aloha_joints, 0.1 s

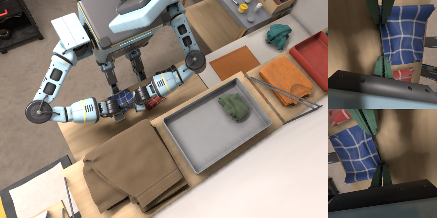R joints 99 57 -107 128 73 -64 -13, 321 -202 778, -12 18 -98, 99 -5 -13, 5. L joints 110 -3 -116 95 -88 56 170, 325 -100 777, -17 -14 -98, -95 30 12, 3. Torso joints 421. Base. Camera 746 -314 1988, -25 27 -93, 53 84 10
[1.919, -0.055, -2.017, 1.666, -1.544, 0.977, 2.963, 0.03, 1.722, 0.993, -1.868, 2.238, 1.269, -1.115, -0.231, 0.05, 0.421, 0.000, 0.000, 0.000]

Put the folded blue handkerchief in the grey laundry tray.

[1.960, -0.050, -1.999, 1.714, -1.546, 0.991, 3.003, 0.04, 1.744, 1.012, -1.853, 2.289, 1.261, -1.147, -0.191, 0.05, 0.421, 0.000, 0.000, 0.000]
